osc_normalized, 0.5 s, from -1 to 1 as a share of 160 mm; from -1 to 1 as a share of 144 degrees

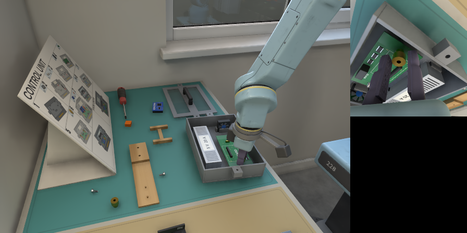R 453 -90 45, 0 1 -100, 70 72 0, 24. Base. Camera 739 308 495, -21 -80 -57, -97 25 1

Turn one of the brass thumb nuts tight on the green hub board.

[-0.068, 0.014, 0.001, 0.001, -0.004, 0.409, 0.33, 0.000, 0.000, 0.000]
